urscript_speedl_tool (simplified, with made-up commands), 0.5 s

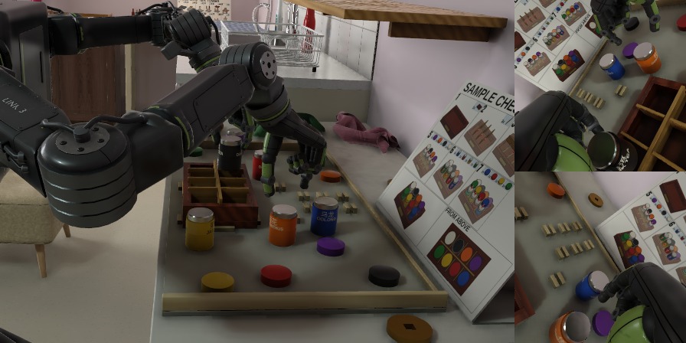R 69 317 875, 0 100 0, 80 0 60, 37, tips 15 11 125, 15 82 126, 6 43 75, -10 40 66, -21 39 59. L -31 302 1057, -1 100 0, -92 0 39, 25, tips 15 -18 124, 15 -73 125, 6 -45 62, -10 -42 56, -22 -42 51. Base. Camera 1208, 2 32 95, 100 -6 0

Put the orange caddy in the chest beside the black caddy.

right: speedl(in_tool([0.005, 0.000, 0.037, 0.00, 0.00, 0.00]), a=5)
right: rq_move(158)
right: set_thumb([0.000, 0.000, 0.000])
right: set_index([0.000, 0.000, 0.000])
right: set_middle([0.000, 0.000, 0.000])
right: set_ring([0.000, 0.000, 0.000])
right: set_little([0.000, 0.000, 0.000])
left: speedl(in_tool([0.000, -0.003, 0.045, 0.00, 0.00, 0.00]), a=5)
left: rq_move(228)
left: set_thumb([0.000, 0.000, 0.000])
left: set_index([0.000, 0.000, 0.000])
left: set_middle([0.000, 0.000, 0.000])
left: set_ring([0.000, 0.000, 0.000])
left: set_little([0.000, 0.000, 0.000])
set_base([0.000, 0.000, 0.000])
